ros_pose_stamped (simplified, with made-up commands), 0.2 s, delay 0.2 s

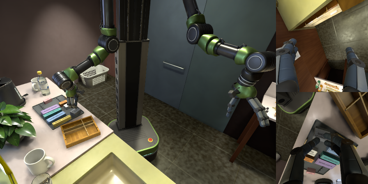R 132 -468 78, 0 0 -100, 91 -42 0, 9, tips 0 -14 146, 12 13 147, -12 13 147. L 727 221 305, 48 0 -88, -88 0 -48, 126, tips 0 75 145, 12 -74 147, -12 -74 147. Base. Camera 1002 -383 711, -78 32 -54, 35 94 6
right_pose: {position: {x: 0.1320, y: -0.4681, z: 0.0776}, orientation: {x: 0.842, y: 0.539, z: 0.002, w: 0.000}}
right_gripper: {position: 0.0095}
right_thumb: {thumb_x: 0.0000, thumb_y: -0.0140, thumb_z: 0.1457}
right_index: {index_x: 0.0115, index_y: 0.0126, index_z: 0.1467}
right_middle: {middle_x: -0.0115, middle_y: 0.0126, middle_z: 0.1465}
left_pose: {position: {x: 0.7271, y: 0.2206, z: 0.3048}, orientation: {x: -0.685, y: 0.685, z: -0.174, w: 0.174}}
left_gripper: {position: 0.1261}
left_thumb: {thumb_x: 0.0000, thumb_y: 0.0752, thumb_z: 0.1454}
left_index: {index_x: 0.0115, index_y: -0.0741, index_z: 0.1465}
left_middle: {middle_x: -0.0115, middle_y: -0.0741, middle_z: 0.1465}
base: {forward: 0.0000, left: 0.0000, turn_left: 0.000}

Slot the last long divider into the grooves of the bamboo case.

right_pose: {position: {x: 0.0316, y: -0.4759, z: 0.0772}, orientation: {x: 0.923, y: 0.386, z: -0.003, w: -0.002}}
right_gripper: {position: 0.0102}
right_thumb: {thumb_x: 0.0000, thumb_y: -0.0142, thumb_z: 0.1458}
right_index: {index_x: 0.0115, index_y: 0.0134, index_z: 0.1465}
right_middle: {middle_x: -0.0115, middle_y: 0.0134, middle_z: 0.1463}
left_pose: {position: {x: 0.7269, y: 0.2204, z: 0.3049}, orientation: {x: -0.685, y: 0.685, z: -0.175, w: 0.175}}
base: {forward: -0.0002, left: -0.0001, turn_left: 0.000}
